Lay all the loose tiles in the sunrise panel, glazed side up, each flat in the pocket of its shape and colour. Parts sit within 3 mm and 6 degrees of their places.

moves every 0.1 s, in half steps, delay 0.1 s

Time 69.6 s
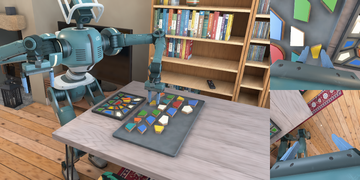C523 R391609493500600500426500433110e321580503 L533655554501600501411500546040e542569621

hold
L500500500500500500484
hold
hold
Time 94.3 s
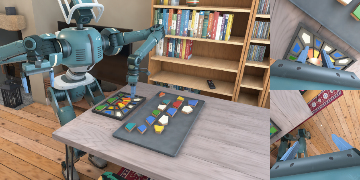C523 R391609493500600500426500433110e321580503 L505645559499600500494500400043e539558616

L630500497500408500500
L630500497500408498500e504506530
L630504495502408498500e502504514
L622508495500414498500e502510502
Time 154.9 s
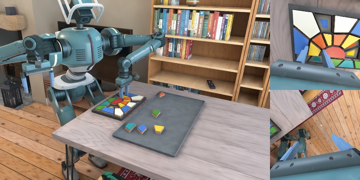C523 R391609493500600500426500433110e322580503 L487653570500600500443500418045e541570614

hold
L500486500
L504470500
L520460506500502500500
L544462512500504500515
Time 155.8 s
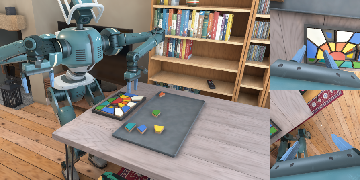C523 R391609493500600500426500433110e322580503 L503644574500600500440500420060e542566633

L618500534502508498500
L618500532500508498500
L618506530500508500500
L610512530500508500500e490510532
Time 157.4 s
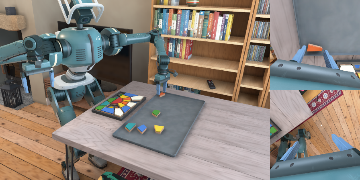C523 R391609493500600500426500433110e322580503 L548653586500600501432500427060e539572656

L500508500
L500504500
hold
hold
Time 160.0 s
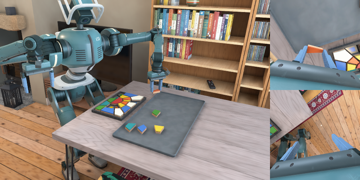C523 R391609493500600500426500433110e322581503 L535646578501600501408501460051e540568649

L404502436500592500500
L404500434500590502500e502488396
L404500434500590502500e494484392
L404500434500590502500
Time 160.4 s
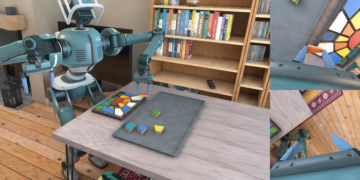C523 R391609493500600500426500433110e322580503 L515646564501600501404501528051e542566628

L404500436500590502500
L406500436498590502500
L406504436498590502500
L412508438498586500500e456508402
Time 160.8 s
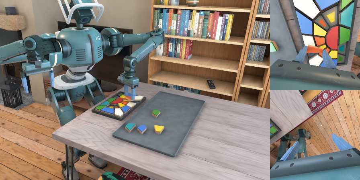C523 R391609493500600500426500433110e322580503 L494646549500600501443500582051e538565604

L432510454500564500500e462506426
L458510472500540500500e474504456
L480508488498520502500
L494502496
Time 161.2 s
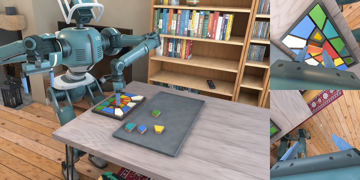C523 R391609493500600500426500433110e322580503 L479648539501600500488500599051e530567588

hold
L502500500
hold
hold
L502510500
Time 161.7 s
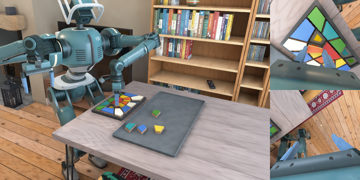C523 R391609493500600500426500433110e322580503 L478648539500600500491500600051e529567588

L502522500502500498500
L500522500
L500514500500500500500
L500508500
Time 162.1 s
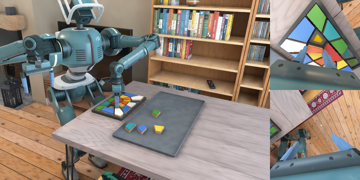C523 R391609493500600500426500433110e322580503 L478651539501600501491499600051e529569586

L500506500500500500510
L500504500500500500506
hold
hold
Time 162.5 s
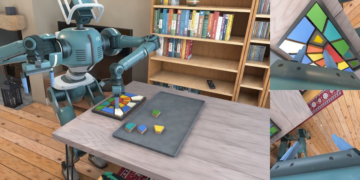C523 R391609493500600500426500433110e322580503 L478653539500600500491500600057e529570586

hold
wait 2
L500484500
L500462500
L500438500
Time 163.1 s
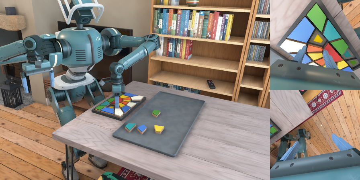C523 R391609493500600500426500433110e322580503 L478650539500600500491500600057e529569587

L502426498
L502432498
L502450498
L502474500
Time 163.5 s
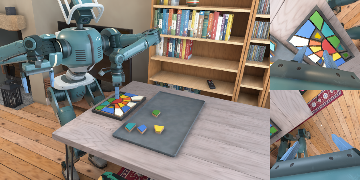C523 R391609493500600500426500433110e322580503 L479636538500600500491500600057e530562590

hold
L500500500
hold
L500500500 B499500501
B500500508
B500499522
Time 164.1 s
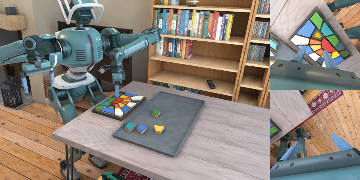C523 R391609493500600500426500433110e322580503 L479634538500600500491500600057e530560590

B501497539
B501496553
B502495562
B502495568
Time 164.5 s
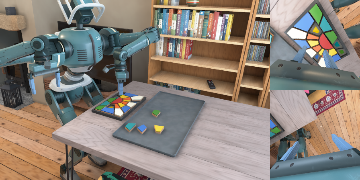C523 R402609490500600500433500425110e332580493 L485634545500600500481500598057e530560602

B502494571
B501495569
B501495562
B501496552
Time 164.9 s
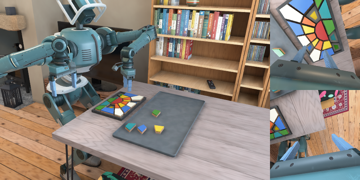C523 R425609488500600500450500413110e355580476 L494634558500600500461500592057e526560623

B501497539
B501499523
hold
hold
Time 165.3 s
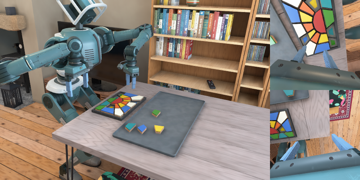C523 R438609489499600500461500408110e370580469 L498634567500600500450500586057e522560636

hold
hold
hold
R520510498500514500460 L508486520500500500540
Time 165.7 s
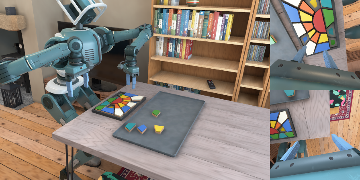C523 R438609489500600500461500408110e370580469 L498634567500600500450500587057e522560636

R546524496500530500460 L520474546500500500540
R580540494500550500460 L534480580500500500540
R606554492500568500460 L540494608500500500540
R618560490500576500460 L541500622
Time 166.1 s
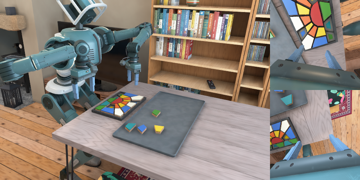C523 R447614488499600501442500418090e378576466 L502630577500600500450500586079e522559647

R620560490500578498463 L535500622e469506636
R620560490498580498500e614470494 L527500622
R622562489498580498500 L523500624
R622560489498578498500 L517500626
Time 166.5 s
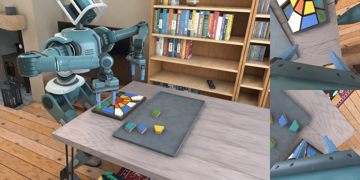C523 R473627486499600501407499463054e402569462 L509630603500600500450500586110e516561677

R620562488500578498500 L511500626
R620560488500578498500 L505500626
R614556490500574498500 L499502628
R588540494498556496500 L493502628
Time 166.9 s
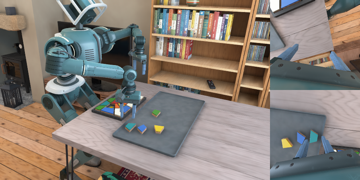C523 R498641484499600501402498520044e427570466 L511630630500600499450500586110e497570704

R556524496498536496500e552508524 L486500620
R526510498500518498500 L486498592
R508504498 L490500560
L496500530
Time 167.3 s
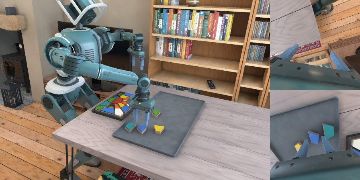C523 R512647484499600501413499548044e440572472 L509630654500600499450501586110e470583719

hold
hold
hold
hold
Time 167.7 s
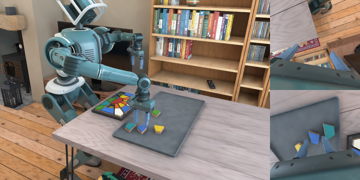C523 R512647483500600501413499549044e440572471 L508630658500600500450500586110e466584720

R502514500
R502530502
R502532502
R500524500
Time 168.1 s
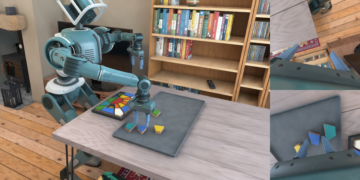C523 R512650484500600501413499549044e440574472 L508630658500600500450500586110e467584720

R500516500
R500510500
hold
hold
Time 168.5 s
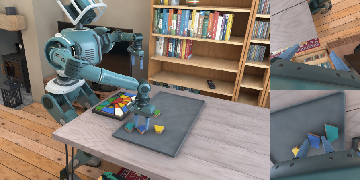C523 R512654484500600501413499549044e441576472 L508630658500600500450500586110e467584720

R500500500500500500484
hold
hold
hold
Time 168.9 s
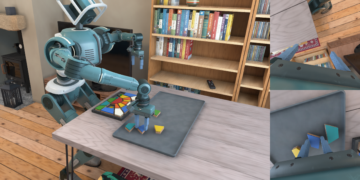C523 R512654484500600501413499549037e441576472 L508630658500600500450500586110e467584720

hold
hold
R500482500500500500490
R500464504500498500500
R498458520500484500500
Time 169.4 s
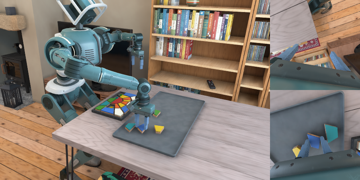C523 R512652484500600501413499548036e441575472 L508630658500600500450500586110e467584720

R496462542500464500500
R494474576500436500500
R492486604500412500500
R488496616500402500500e528490518
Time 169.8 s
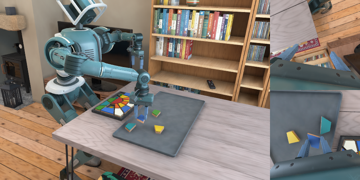C523 R511645496500600501401500515036e441572472 L508630658500600500450500586110e467584720

R488500616500400502500e536492524
R488500616500400502500e544496530 Le500508500
R490502616502402500500e546502534
R490500618502402500500e548498540
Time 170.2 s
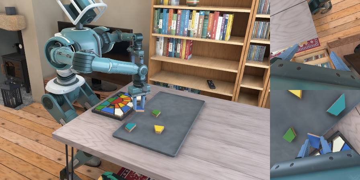C523 R508645521499600500418499443036e448570477 L508630658500600500450500586110e467585720

R488500616500402500500
R488504614500402500500
R490508608500408500500
R492512582502430500500
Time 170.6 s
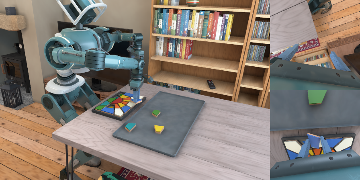C523 R505645546499600500477500403036e459570487 L508630658500600500450500586110e467585720

R494512552502454500500
R498508524500478500500
R500504508500494500500
hold
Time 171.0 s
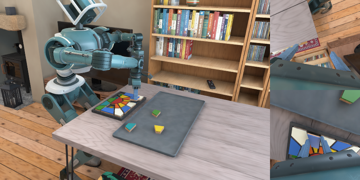C523 R504647556499600500506500400036e465572494 L508630658500600500450500586110e467585720

hold
R500510498
R500520498
R500520500
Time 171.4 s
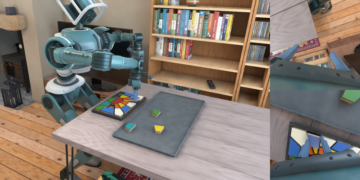C523 R504649556499600501506501400036e465573494 L508630658500600500450500586110e467585720

R500514500500502500500
R500510500
R500506500500500500510
R500502500500500500506
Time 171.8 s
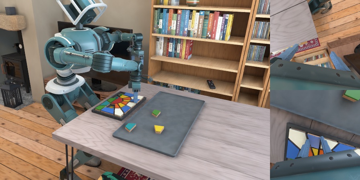C523 R504652556499600501505501400036e466575494 L508630658500600500450500586110e467585720

hold
hold
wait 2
R500486500
R502470498500502500500
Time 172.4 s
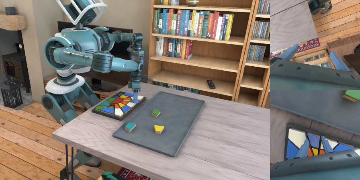C523 R504652556499600501505501400042e466575494 L508630658500600500450500586110e467585720

R512460488500512500500
R526462474500526500516
R548476452500548500500
R564490434500564500500e494492494
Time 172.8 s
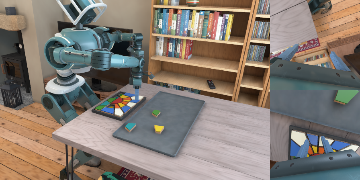C523 R507645553499600501495501400042e464572493 L508630658500600500450500586110e467585720

R572498426500572500500
R572500426500574500500
R570510426500572500500
R568516430500568498500
